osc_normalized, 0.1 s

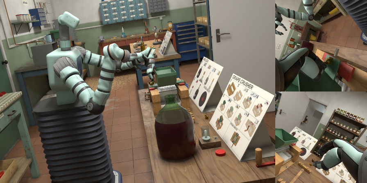R 485 -327 1122, 32 40 -86, 92 8 38, 25, tips 13 20 104, 20 58 105, 5 59 105. L 558 16 943, 24 -9 -97, 35 94 0, 0, tips 18 -37 68, 15 -36 103, 5 -37 62. Base. Camera 415 -1803 1409, 1 96 -27, 99 -6 -15

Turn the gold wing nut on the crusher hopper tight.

[0.000, 0.000, 0.000, 0.000, 0.000, 0.000, 0.37, 0.000, 0.000, 0.000, 0.000, 0.000, 0.000, 0.000, 0.000, 0.000, -0.034, -0.028, -0.003, 0.000, 0.000, 0.000, 1.00, 0.000, 0.000, 0.000, 0.000, 0.000, 0.000, 0.000, 0.000, 0.000, 0.000, 0.000, 0.000]
